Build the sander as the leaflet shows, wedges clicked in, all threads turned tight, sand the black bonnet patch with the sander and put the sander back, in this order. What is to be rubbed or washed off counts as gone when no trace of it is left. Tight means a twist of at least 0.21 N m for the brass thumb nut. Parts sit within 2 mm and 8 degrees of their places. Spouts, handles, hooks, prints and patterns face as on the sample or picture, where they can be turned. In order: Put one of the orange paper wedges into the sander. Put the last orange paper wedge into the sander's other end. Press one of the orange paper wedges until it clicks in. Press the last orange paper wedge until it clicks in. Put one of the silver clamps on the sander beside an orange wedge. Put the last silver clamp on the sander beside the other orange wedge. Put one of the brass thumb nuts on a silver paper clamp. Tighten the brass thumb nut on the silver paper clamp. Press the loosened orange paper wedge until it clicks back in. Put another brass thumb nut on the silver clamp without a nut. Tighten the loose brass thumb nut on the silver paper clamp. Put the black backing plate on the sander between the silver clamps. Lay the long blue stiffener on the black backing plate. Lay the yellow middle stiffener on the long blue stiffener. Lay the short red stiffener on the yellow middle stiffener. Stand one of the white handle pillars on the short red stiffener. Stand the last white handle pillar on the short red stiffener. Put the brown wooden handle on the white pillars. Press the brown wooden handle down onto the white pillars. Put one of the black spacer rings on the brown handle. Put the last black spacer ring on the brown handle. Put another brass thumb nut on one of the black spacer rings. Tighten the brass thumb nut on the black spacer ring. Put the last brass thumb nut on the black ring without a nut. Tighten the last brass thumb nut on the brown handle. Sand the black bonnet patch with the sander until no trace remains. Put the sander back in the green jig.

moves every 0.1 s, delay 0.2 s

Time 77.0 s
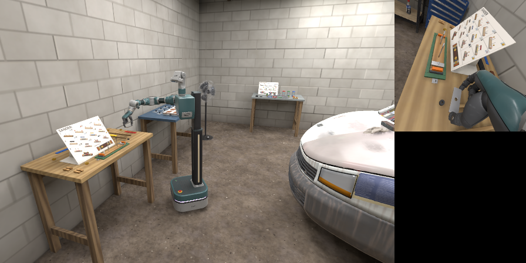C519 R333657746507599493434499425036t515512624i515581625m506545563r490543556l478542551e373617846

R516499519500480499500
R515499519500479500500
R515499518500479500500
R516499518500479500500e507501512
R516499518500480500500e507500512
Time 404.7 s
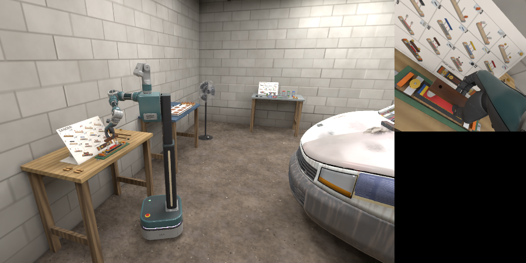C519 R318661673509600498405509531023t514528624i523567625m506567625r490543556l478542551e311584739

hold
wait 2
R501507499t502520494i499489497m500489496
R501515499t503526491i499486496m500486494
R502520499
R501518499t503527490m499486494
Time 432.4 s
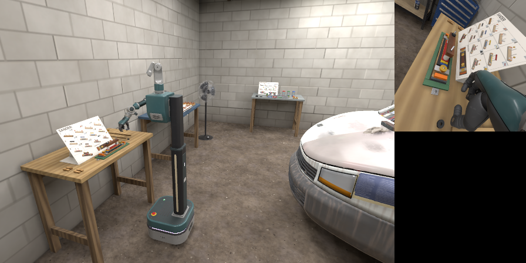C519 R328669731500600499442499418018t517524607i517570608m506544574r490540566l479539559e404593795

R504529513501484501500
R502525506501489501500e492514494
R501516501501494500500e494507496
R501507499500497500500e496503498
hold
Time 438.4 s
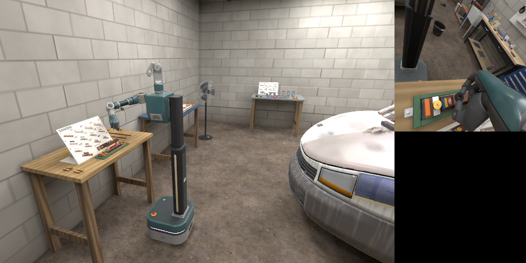C519 R323655695501600500557500418006t518532606i518561608m506545563r490543556l478542551e368594767

R500514491500495500500
R501509498500498500500
hold
hold
hold
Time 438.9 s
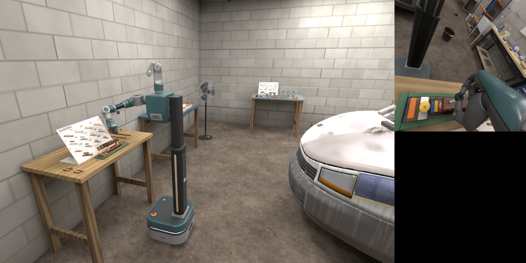C519 R322660686500600500567500426006t518532606i518561608m506545563r490543556l478542551e361598755

R499506499
R498512498
R499514498
R500511498
R501509499
R501507499
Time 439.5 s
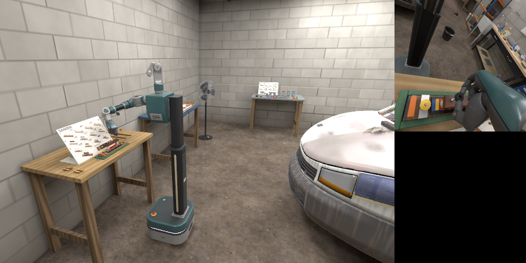C519 R321664686500600500567500426006t518532606i518561608m506545563r490543556l478542551e361600754

R501504499
hold
hold
R501508499
R501514499
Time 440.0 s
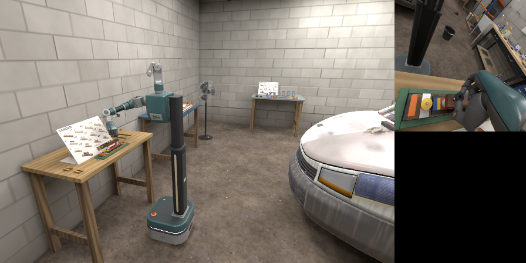C519 R321666686500600500567500426006t518532606i518561608m506545563r490543556l478542551e361601753

R501516499e499505496
R501514499e500504497
Rt500503500i500497500
hold
hold
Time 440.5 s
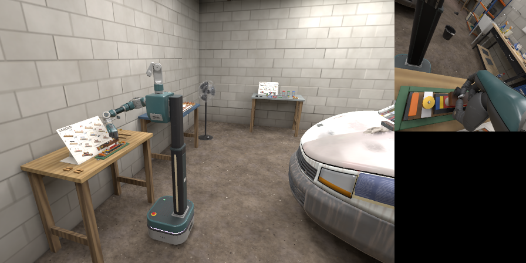C519 R321672686500600500567500426001t518534605i519557606m506545563r490543556l478542551e361603752

Rt500502499i501497499
Rt500502499i501496499
hold
Rt500502500
R501500499i500496499
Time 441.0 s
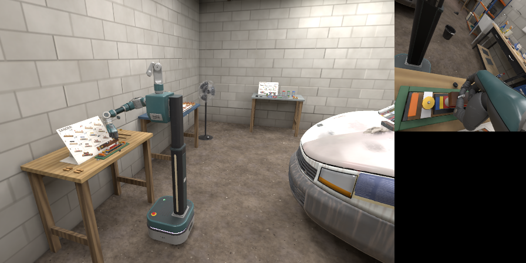C519 R321672686500600500567500426000t518538604i519556607m506545563r490543556l478542551e361604752

hold
Rt500502500
Ri501496498
hold
Ri500497499
Rt500500499i500499500
Rt500499500i500501500
Rt500498500i500502500
Rt500497501i500502500
Rt500497500i500502500
Rt500493501i499508500m500499503r500499502l500499501
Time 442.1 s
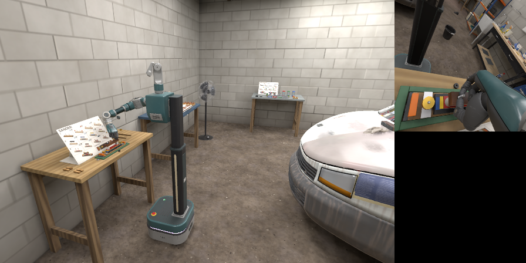C519 R321672686500600500567500426000t518537605i519557607m506545563r490543556l478542551e361604752

Rt499491501i498512500m500500506r500498504l501497503
Rt499492502i498509500m500499507r500499503l501498505
Rt499495501i499504500m500500506r500499506
Rm500500505l500499503
Rr500499505l500500502
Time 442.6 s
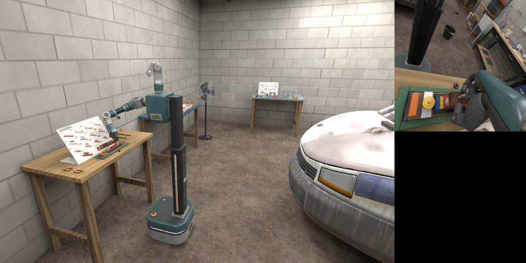C519 R321672686500600500567500426014t517527607i517569608m506544570r490541560l479539555e361604752

Rm500500502r500500502l500500502
Rr500500502
Rl500500502
hold
R501496499
R501487499
R500477499
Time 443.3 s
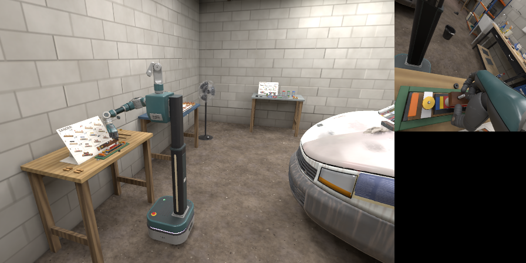C519 R321672686500600500567500426016t517525607i517569608m506544574r490540566l478539559e361604752

R500467499
R501464499e499480505
R501468499
R501478499
R501489499
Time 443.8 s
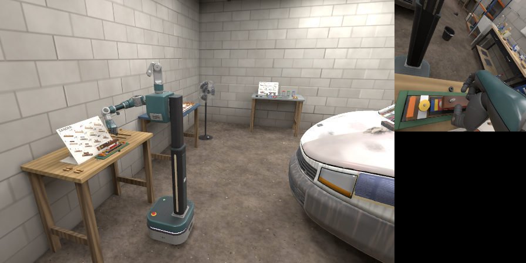C519 R321660686500600500567500426016t517525607i517569608m506544574r490540566l478539560e361598754

R501496499
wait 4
R501500498
hold
hold
hold
B501501502
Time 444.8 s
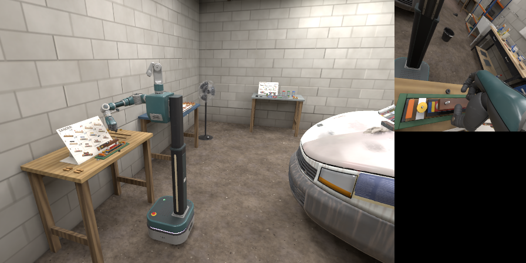C519 R321654686500600500567500426016t517525607i517569608m506544574r490540566l478539560e361595755

B505507511
B511518527
R499501497 B518531544
B523542559
B527550569
B529553575
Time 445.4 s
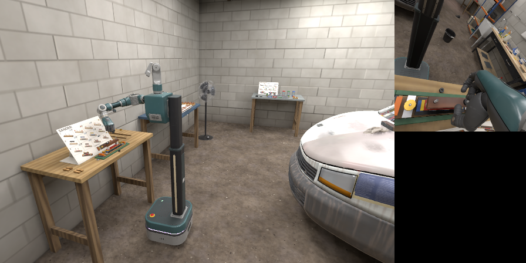C519 R316654675500600499572500430016t517525607i517569608m506544574r490540566l478539560e351595745

B530553576
B528550572
B524544563
B519536551
B514525536
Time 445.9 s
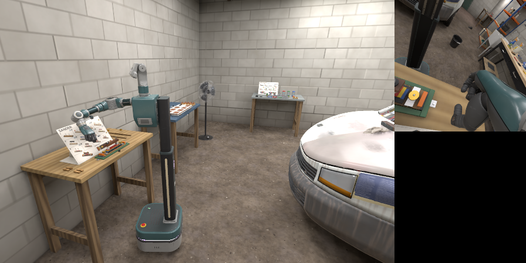C519 R299654622500600500587500451016t517525607i517569608m506544574r490540566l478539560e315595700

B507512519
hold
hold
hold
hold
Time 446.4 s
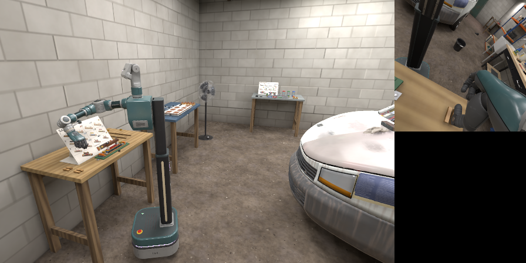C519 R296654597500600501592500461016t517525607i517569608m506544574r490540566l478539560e304594678

hold
hold
hold
hold
hold
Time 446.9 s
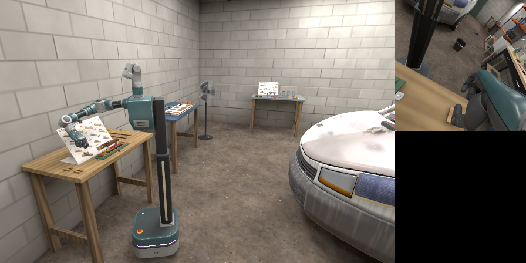C519 R296654598500600500592500460016t517525607i517569608m506544574r490540566l478539560e304595678

hold
R505502505500496500500t500499499i500501500
R508505513500491501500
R513508522500486501500t500499500
R515509527501483501500
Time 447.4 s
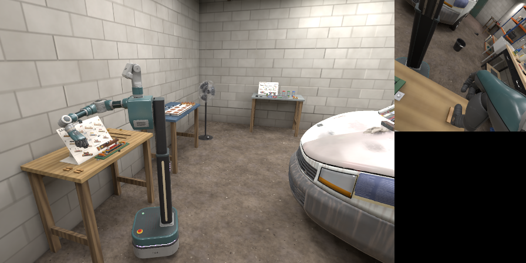C519 R297655599500600500592500462016t517525607i517569608m506544574r490540566l478539560e304595678

R517510530501480501500
R517510531501479501500e502500515
R518511531501479501500e502499515
R518510531501480501500e502499514
R517510531501480500500e503502515
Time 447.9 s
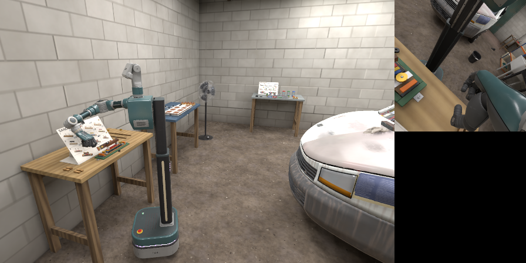C519 R304659613498600500600502491018t517524607i517570608m506544574r490540566l478539560e305596686

R517510531502480500500e503501514
R517511531502480500500e503501513
R517510530502479500500e503499513
R517510530502479500500
R517510530502480500500
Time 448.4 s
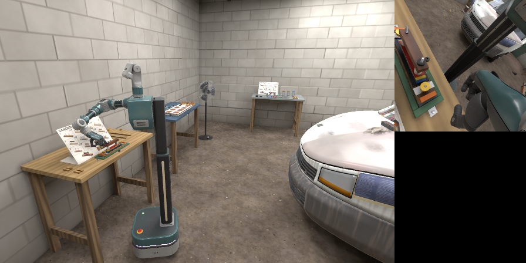C519 R312665629497600501597503526018t517524607i517570608m506544574r490540566l478539560e306596693

R517510531502480500500
R518510531502480500500
R518510531501480500500
R517511531501480499500e505498514
R517511531501480500500e506499515
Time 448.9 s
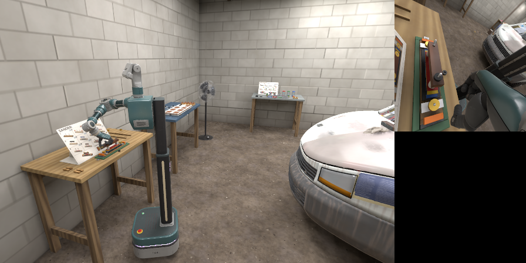C519 R320670645496600503581501558018t517524607i517570608m506544574r490540566l478539560e309597701

R517510530501480500500e506498515
R518510531501480500500e508502517
R516511530501480500500e508502517
R515516526501480500500e507506514
R512520520500482500500e505506509
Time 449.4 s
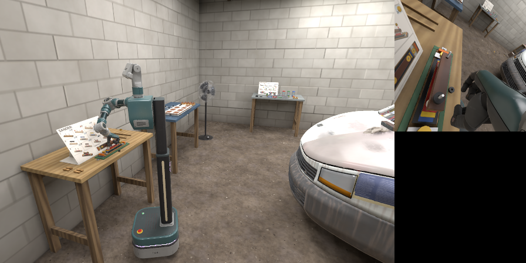C519 R328675660496600503556500583018t517524607i517570608m506544574r490540566l478539560e312596709

R508522512500486500500
R503519505500492500500
R502512500
hold
R501500499
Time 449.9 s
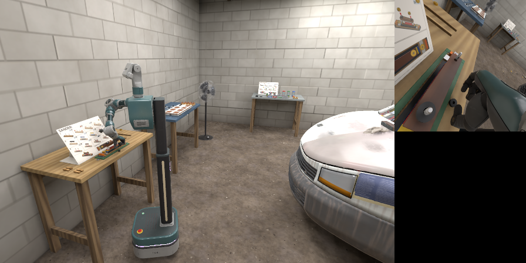C519 R332685670495600501532500595018t517524607i517570608m506544574r490540566l478539560e314600712

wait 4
R500499499
hold
hold
hold
R503503498
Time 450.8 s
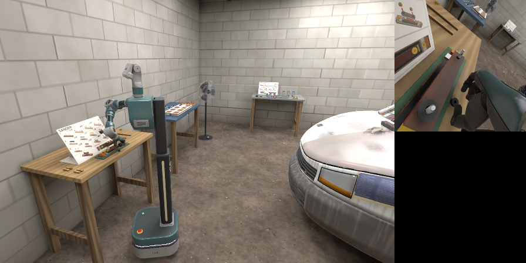C519 R332686670495600501532500595018t517524607i517570608m506544574r490540566l478539560e314601712

R505506497
R505509497
R503510499
R501511500
R501510500
R501510499
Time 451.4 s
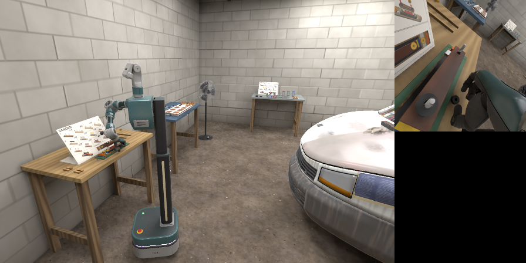C519 R333689669495600501532500595018t517524607i517570608m506544574r490540566l478539560e314603710

R501509499
hold
R501501499
hold
hold
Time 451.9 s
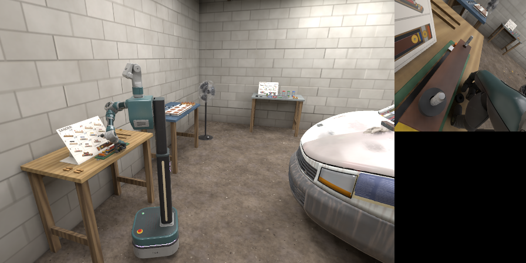C519 R333694669495600502532500595018t517524607i517570607m506544574r490540566l478539560e314606710

R501501499
hold
R501501499
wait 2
Rt501505500i500496501
hold
Ri501495500
Ri500495500
Rt500501500i500495500
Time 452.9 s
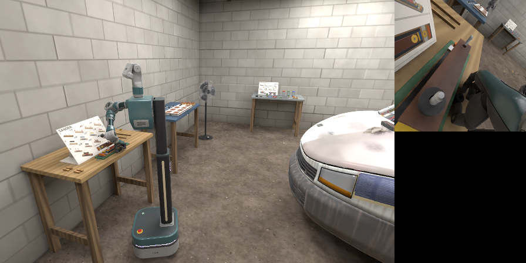C519 R333694669495600502532500595012t517528606i517566608m506544574r490540566l478539560e314606709

Rt500502500i500496500
Rt500503500i500496500
Rt500501500i500500501
Rt500501499i500498499m500500499r500500499l501500499
Rt501503498i501496498m500500497r500500497l501500497
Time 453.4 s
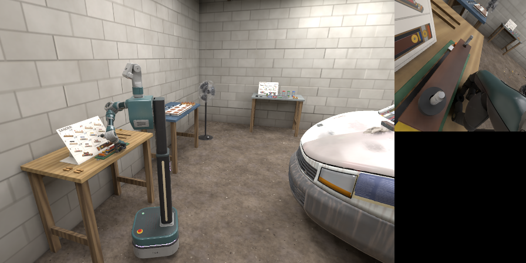C519 R333694669495600502532500595007t517530606i518561608m506544574r490540566l478539560e314606709

hold
Rt500504499i501495499m500500497r500500497l501501497
Rm500500497r500500497l501501497
Rm500500497r500500497
Rm500500497r500500497l500500498
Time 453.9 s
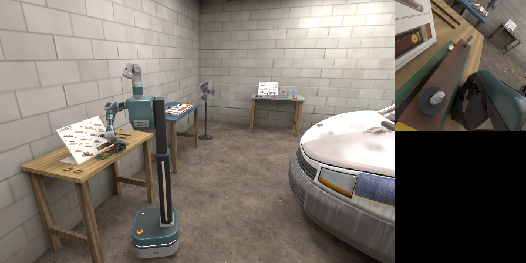C519 R333694669495600502532500595006t518531606i518561607m506544570r490540563l479539556e314606709

R501499499
R501491499500502501500m500500497r500501497l500500498
R501482499500505501500
R500472500500510500500m500500497l500501499
R500468500500516500500i501495497m500501498r499501498l500501499
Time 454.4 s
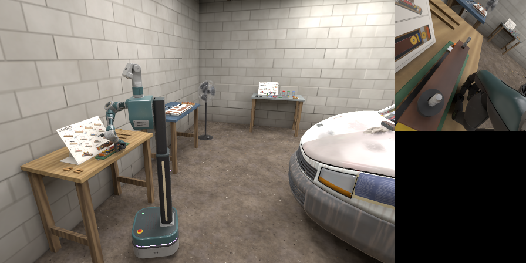C519 R333692669495600502533500594006t518532606i518561608m506544566r490541558l479540553e314605710

R499465501501519500500
R499465502501520500500
R497465504500520500500m500501499r500502499l500501499
R496466505500520500500
R496466506500520500500
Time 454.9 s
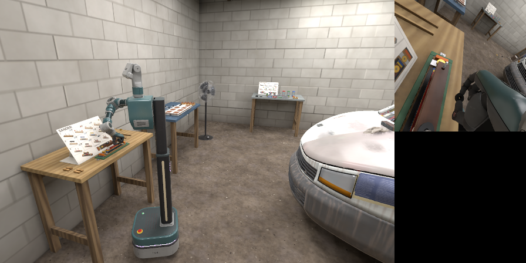C519 R333675670495600503559500581006t518532606i518561608m506545563r490542556l478541551e316597717

R496466507500520500500e515480521
R495467508500520500500e517480523
R493469510500520500500
R489479516500521500500
R485490523501520500500
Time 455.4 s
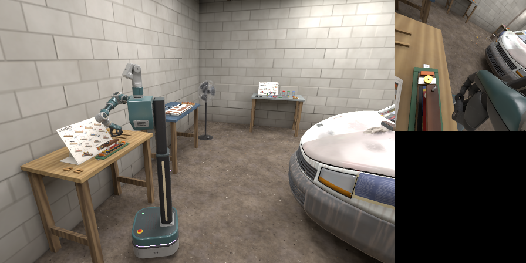C519 R330658674497600504583501556006t518532606i518561608m506546562r490543556l478542550e323587728

R483501526501520500500
R484507522500518500500
R491512513500513500500
R497514505500507500500
R500510500501503500500
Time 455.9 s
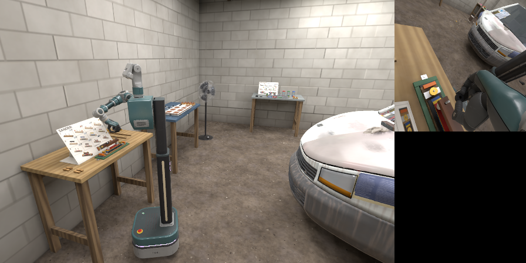C519 R322656685499600505597500525006t518532606i518561608m506546562r490543556l478542550e335586739

R501505499
hold
hold
R501499499
R501502498
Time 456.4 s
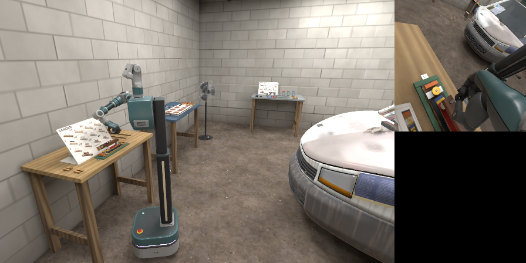C519 R322660686499600506598500521006t518532606i518561608m506546562r490543556l478542550e335587740

R502508498
R503513498e499502500
R503512499e498502498
R502508498
R502504499
hold
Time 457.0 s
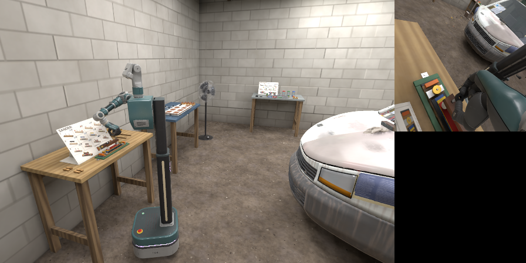C519 R322664686499600506598500521006t518532606i518561608m506546562r490543556l478542550e334588739

hold
hold
R501501499
R501503499
R501505499
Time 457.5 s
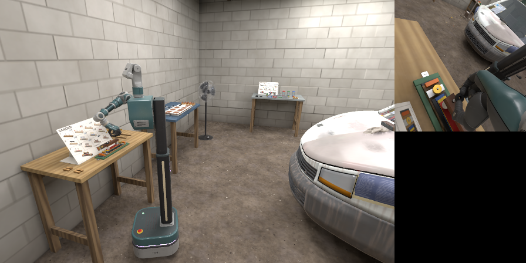C519 R323665686499600506598500521006t518532606i518561608m506546562r490543556l478542550e334589739

R501505499
hold
hold
hold
R502506499
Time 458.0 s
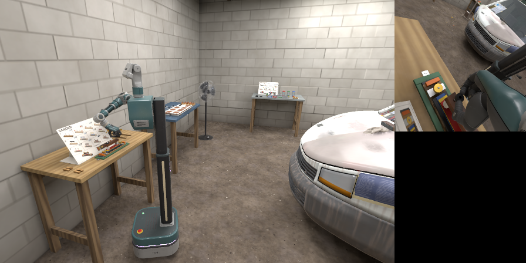C519 R322667686499600506598500521006t518532606i518561608m506546562r490543556l478542550e334589739

R502512499
R501514499
R500510499
hold
hold
hold
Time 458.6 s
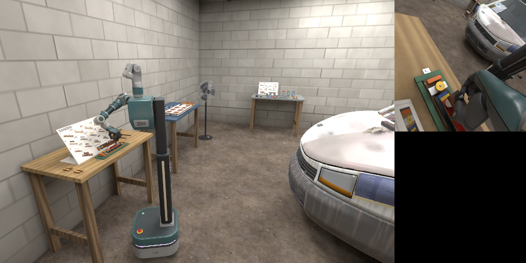C519 R322672686499600506598500521006t518532606i518561608m506546562r490543556l478542550e333591738

R501500499t500501499i500497499
Rt500500499i500499500
Rt500499500i500501500
Rt500498500i500502500
Rt500497501i500502500
